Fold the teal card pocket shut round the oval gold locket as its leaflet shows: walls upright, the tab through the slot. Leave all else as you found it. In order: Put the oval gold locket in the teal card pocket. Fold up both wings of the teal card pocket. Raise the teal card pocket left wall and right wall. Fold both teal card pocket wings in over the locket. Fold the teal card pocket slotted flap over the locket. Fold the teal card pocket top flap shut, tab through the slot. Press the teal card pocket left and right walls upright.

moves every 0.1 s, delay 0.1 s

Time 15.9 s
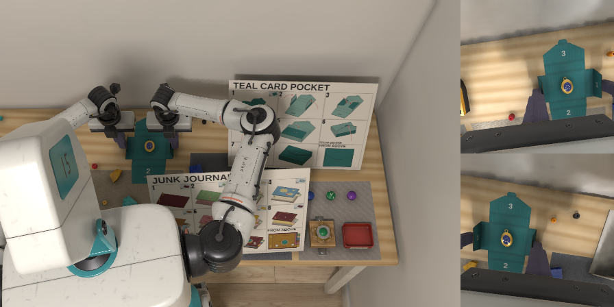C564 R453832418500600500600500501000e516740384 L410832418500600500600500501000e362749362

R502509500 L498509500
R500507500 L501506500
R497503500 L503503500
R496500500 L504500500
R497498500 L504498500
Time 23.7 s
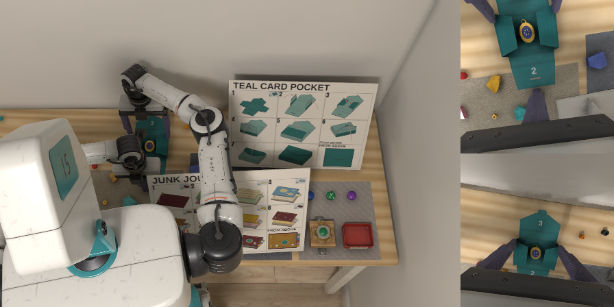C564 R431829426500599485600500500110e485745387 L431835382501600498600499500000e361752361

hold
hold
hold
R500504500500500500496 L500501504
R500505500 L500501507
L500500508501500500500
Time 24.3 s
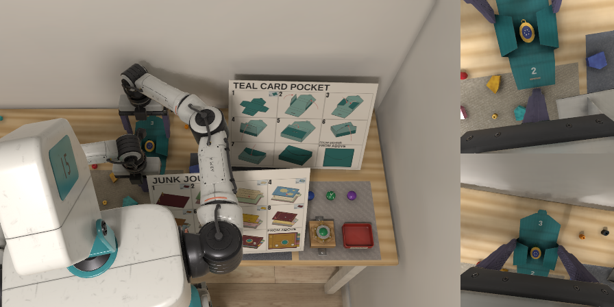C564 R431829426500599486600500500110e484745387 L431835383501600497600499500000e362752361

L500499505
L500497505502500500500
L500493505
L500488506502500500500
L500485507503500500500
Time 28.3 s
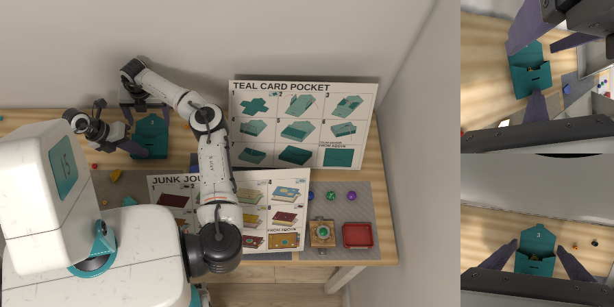C564 R431827440500600501600500500106e479744386 L430828409557582502582443500000e343762352

R499517519507499500500
R500515511505500500500
R500512505503500500500
R500509502502500500500
R500507501 L499507500500500501500
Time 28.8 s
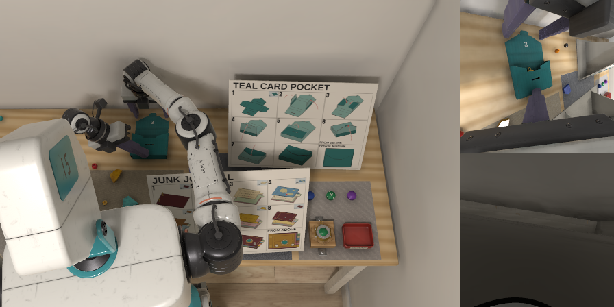C564 R431834448500600509600500501088e477748385 L430828409557582502582443500000e343762352

R500504498 L499505500
R500502495 L499504500
R500501493499500500500 L499504496
R500501489 L500504492
R499501486 L500504488
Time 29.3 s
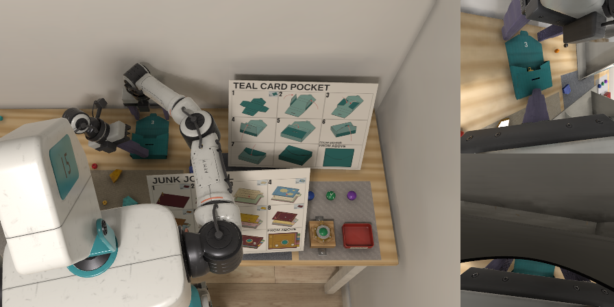C564 R431835446500600510600500501088e480747386 L430828408557582502582443500000e342762351

R499501483498500500500 L500504485
R499501483e512493502 L500504484
R499501484499501500500 L500504485
R499501487501501500500 L500504488
R499500491502500500460 L500504491
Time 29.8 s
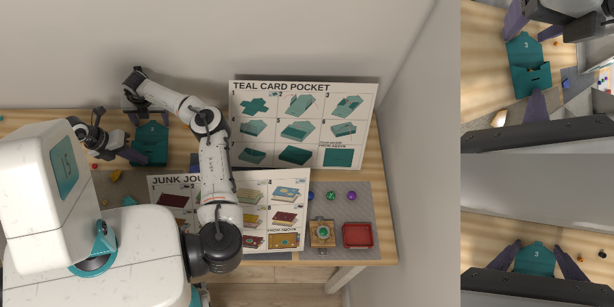C564 R431835439500599510600500501088e487744387 L430828401557582503582443500000e337762349

R499497500503500501460 L500506495
R499494510505500501460 L500507497
R500494518507500500500 L500507498
R500497520508500500460
R500500514507500500460
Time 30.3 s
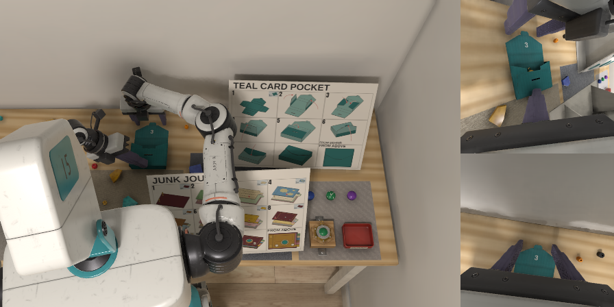C564 R431833443500598520600500501054e488742387 L430828400557582503582443500000e337762348

R500503507507500500460
R500504503506500500460
R500505501504500500460
R500504501502500500468
R500503500501500500500
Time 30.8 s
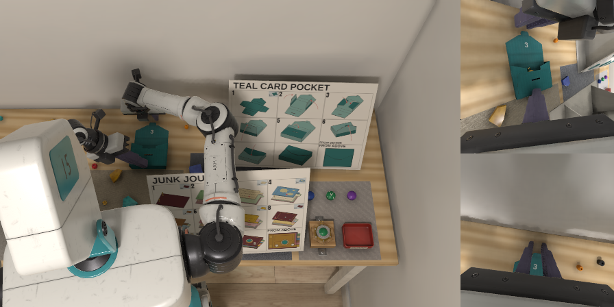C564 R431834446500595530600500501007e490742388 L430828400557582503582443500000e337762348

R500501500501500500500
R500501500
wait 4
L499507498
hold
R500502501
hold
hold
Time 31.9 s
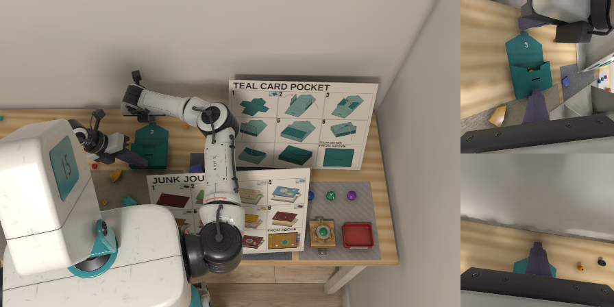C564 R431834446500595531600500501000e490742388 L430828400557582503582443499000e337762348

R501502496 L499507499
R502502492500501500500 L499507500
R502501493499501500500
R501500497
R500499498498500500500
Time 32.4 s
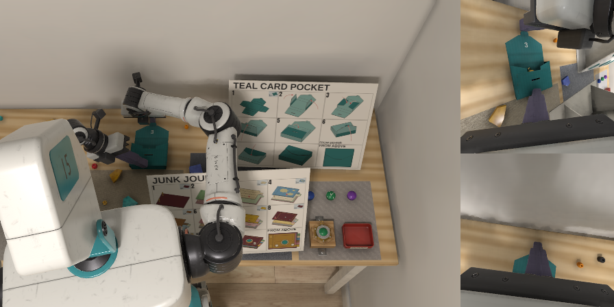C564 R431834444500595531600500500000e491741388 L430828400557582502582443500000e337762348

R500498497
R500497497497500500500
R499497496496499500500
R499498497496499500500
R500499497495500500500
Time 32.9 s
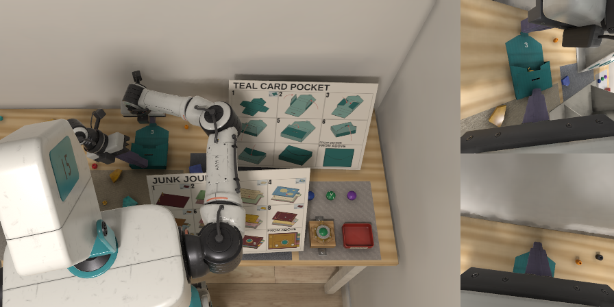C564 R431833442500596526600500501000e491741388 L430828400557582502582443500000e337762348

R500501496494500500500
R500503496494500500500
R500503498494500500500
R500502500494500499528
R500501502494500499500
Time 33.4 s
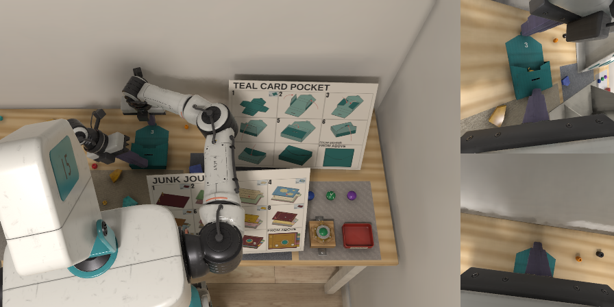C564 R432833441500599515600500500000e488743387 L430828400557582502582443500000e337762348

R500500504494500500500
R500502507495500500500
R500505507495500500500
R499506504496500500500
R500506502497500500500
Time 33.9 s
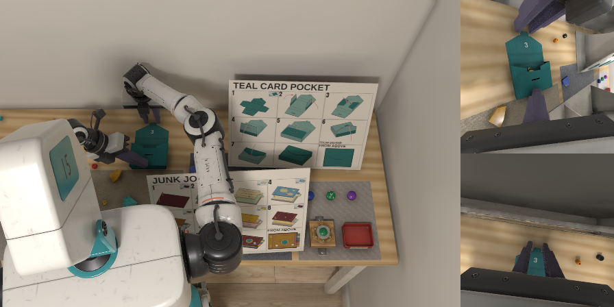C564 R431834443500600505600500501028e480747386 L430828400557582502582443500000e337762348

hold
R500502501
hold
hold
R501500504506500500500
R501498507510500500472
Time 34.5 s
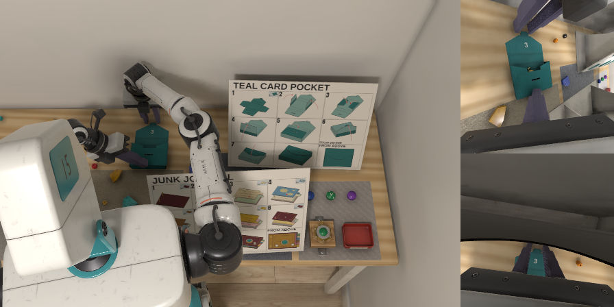C564 R431835444500600508600500501028e481747386 L430828400557582502582443500000e337763348

R501498505507501500500
hold
hold
hold
hold
